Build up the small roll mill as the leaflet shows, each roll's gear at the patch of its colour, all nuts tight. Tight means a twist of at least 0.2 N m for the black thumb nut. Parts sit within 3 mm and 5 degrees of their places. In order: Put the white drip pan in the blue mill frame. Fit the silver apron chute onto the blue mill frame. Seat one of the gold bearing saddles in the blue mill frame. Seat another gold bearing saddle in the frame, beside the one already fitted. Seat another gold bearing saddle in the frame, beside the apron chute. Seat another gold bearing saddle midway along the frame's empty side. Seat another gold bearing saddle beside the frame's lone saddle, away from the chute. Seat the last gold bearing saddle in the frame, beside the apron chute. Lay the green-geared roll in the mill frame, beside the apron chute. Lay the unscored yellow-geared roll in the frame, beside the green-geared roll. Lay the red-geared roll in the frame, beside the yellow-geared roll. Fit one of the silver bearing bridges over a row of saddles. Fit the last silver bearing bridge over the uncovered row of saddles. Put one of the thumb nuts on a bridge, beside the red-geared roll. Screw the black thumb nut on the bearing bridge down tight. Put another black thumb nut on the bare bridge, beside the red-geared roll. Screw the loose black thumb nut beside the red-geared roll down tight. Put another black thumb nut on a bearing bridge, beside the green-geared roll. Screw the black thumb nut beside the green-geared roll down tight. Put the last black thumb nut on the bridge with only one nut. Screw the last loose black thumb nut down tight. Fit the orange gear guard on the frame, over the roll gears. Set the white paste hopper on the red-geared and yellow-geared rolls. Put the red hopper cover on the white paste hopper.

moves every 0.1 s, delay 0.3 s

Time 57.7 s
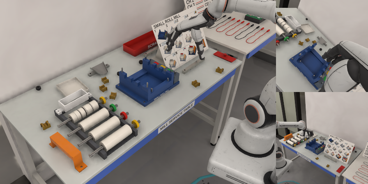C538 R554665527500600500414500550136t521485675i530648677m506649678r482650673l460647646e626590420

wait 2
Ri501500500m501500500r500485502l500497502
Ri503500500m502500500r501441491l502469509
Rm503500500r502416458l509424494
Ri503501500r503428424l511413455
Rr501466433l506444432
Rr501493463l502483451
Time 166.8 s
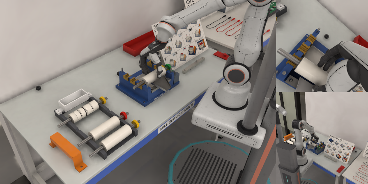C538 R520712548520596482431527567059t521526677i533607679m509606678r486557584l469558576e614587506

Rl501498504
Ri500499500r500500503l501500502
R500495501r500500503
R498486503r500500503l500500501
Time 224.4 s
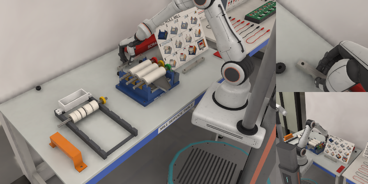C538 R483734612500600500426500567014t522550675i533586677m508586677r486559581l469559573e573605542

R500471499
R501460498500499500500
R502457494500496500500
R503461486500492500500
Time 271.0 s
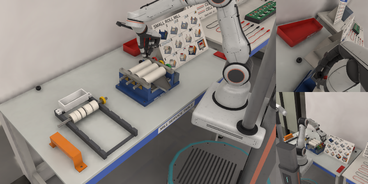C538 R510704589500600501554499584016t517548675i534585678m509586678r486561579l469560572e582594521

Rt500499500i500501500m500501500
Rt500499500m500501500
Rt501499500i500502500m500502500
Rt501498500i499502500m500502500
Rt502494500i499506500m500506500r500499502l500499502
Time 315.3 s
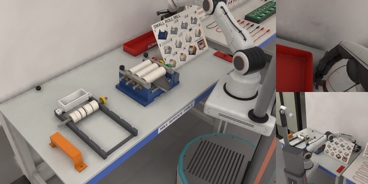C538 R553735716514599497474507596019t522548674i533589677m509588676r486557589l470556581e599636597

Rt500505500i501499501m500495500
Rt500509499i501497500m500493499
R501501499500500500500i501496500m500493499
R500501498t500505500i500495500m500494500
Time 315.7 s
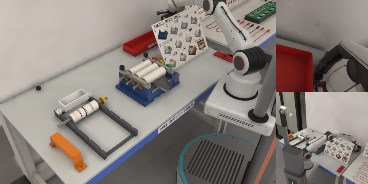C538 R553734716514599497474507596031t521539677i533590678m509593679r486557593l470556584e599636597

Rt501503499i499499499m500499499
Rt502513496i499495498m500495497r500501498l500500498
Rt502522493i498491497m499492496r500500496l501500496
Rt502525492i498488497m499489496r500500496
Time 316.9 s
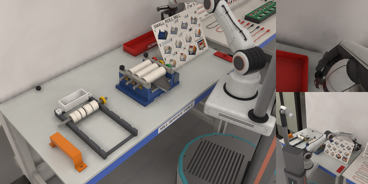C538 R553722715514599497474506596017t522548676i534587678m509585677r487557585l470557576e600630594

R487464459499501499500
R487464457499501499500r500502499l500501499
R487465457499502500500
R488465456
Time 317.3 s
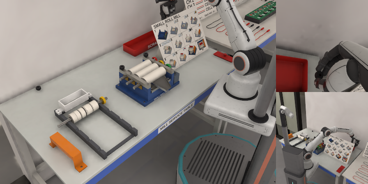C538 R548706702514599498475505597017t521548676i534587678m509585677r486558581l469558573e601615582

R489465457499501499500r500502499
R490465456
R491465456498501499500
R492464456
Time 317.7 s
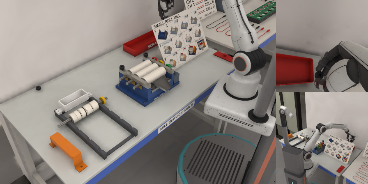C538 R543691684513599498477505597017t521548676i534587678m509585677r486560580l469559573e603603567

R493465456499501499500
R493465455499502500500
R494468454
R495474452498501499500
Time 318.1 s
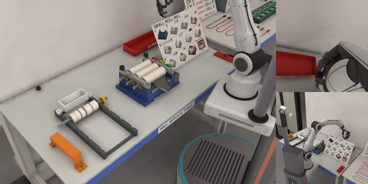C538 R539676665514599498478505597017t521548676i534587678m509585677r486561579l469559572e608595553

R495482448
R496491446499501499500
R497497444
R499501444498501499500
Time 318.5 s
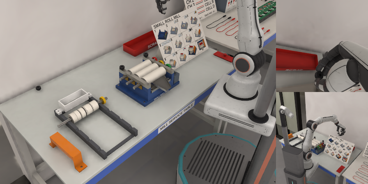C538 R536664645513599498480504598017t521548676i534587678m509585677r486561579l469559572e614590541

R500506445
R501513447498501500500
R502520448
R503525450
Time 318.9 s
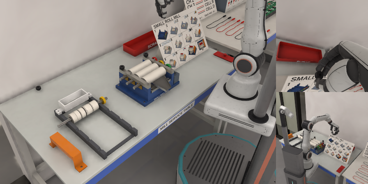C538 R535663621514599498482504598017t521548676i534587678m509585677r486561579l469559572e623588530

R504526452
R505527451498501499500
R506527452
R507528451
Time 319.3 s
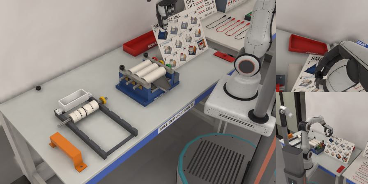C538 R536672599513599498482504598017t521548676i534587678m509585677r486561579l469559572e631587525

R508526453
R509526453
R510526455
R508524462
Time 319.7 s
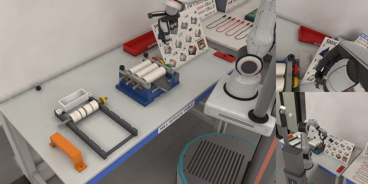C538 R539684578514599498483504598017t521548676i534587678m509585677r486561579l469559572e637588523

R507521471498501500500
R505519480
R503515489
hold
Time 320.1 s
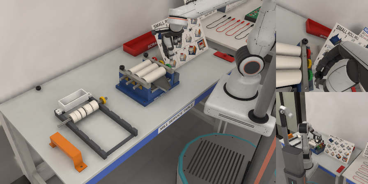C538 R542694560514599498483504599017t521548676i534587678m509585677r486561579l469559572e639588524

hold
R500499501i498487495m500490496
hold
R501500500
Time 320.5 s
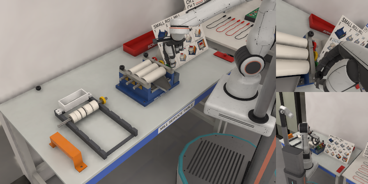C538 R543699556514599497484505599017t521548676i534587678m509585677r486561579l469559572e638588525

hold
R501502499501500500500
R502504498502500501500
R503506498503500501500
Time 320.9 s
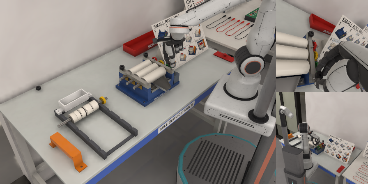C538 R543699556514599496484506599017t521548676i535586677m509585677r486561579l469559572e638588525

R503506499502500501500
R502506499
R501505500
R500504500500506500500
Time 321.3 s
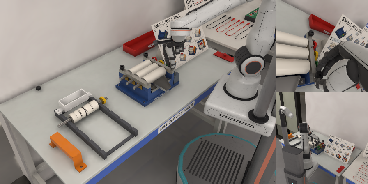C538 R544702555513599500484503599017t521548676i535586677m509585677r486561579l469559572e637588525

R500503501500514500500
R500501500500518500500
R500501500500518500500
R500501500499518500500
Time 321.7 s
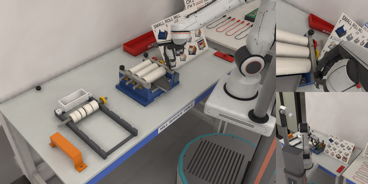C538 R544703555512599499491502600017t520548676i535586677m509586678r486561579l469559572e633587525

R500501500499518500500
R500501500500517499500
R500501500500515499500t504519494i497489497m499491496
R500501500499510500500t502508498i499495499m500496499
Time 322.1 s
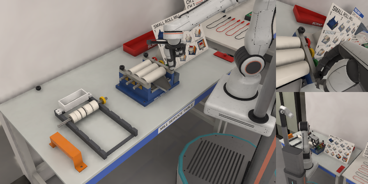C538 R544703555511599496518502598017t519548676i535586677m509586678r486561579l469559572e625588525

R501500500t500499500i500501500m500501500
hold
Rt500498500i500501500m500502500
Rt500498500i500502500m500502500
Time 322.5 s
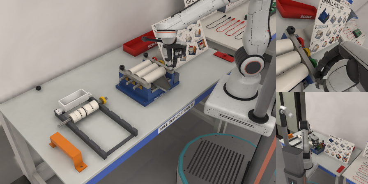C538 R544703555510599494535502594018t520548676i535587678m509587678r486561579l469559572e621588525

Rt500495500i500504500m500505500r500500501l500500501
Rt501491500i500510500m500510500r500499502l500500504
Ri499510500m500508500r500497509l501497507
Rt501494500i499505500m500504500r500498505l501498505
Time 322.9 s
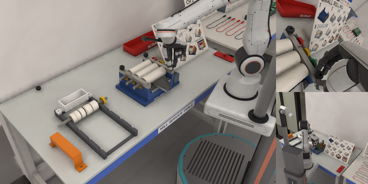C538 R544703555510599493535502594025t519544676i535590678m509590678r486561579l469559572e621588525

Rt501498500i499500500r500498509l501497507
Rr500499507l501499505
Rl501498504
Ri500499500l501500502
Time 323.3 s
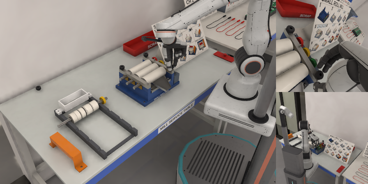C538 R544703555510599493535503594040t521536676i534599678m509598678r486558587l469557579e621588525

Rr500500501
Rl500500501
hold
R501500501
R501500502
hold
R501500501
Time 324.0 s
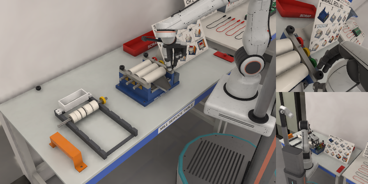C538 R544704555510599493535503594040t521536676i534597678m509597678r486557593l470555584e621588525

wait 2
R502499499507500504500
R503499498512500508500
R503499498509499507500
hold
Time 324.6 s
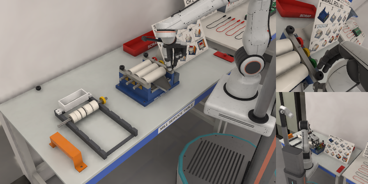C538 R544704556510599494535502593040t521536676i534597678m509597678r486557593l470555584e621588525

hold
R500499501500500500500
hold
R500499502
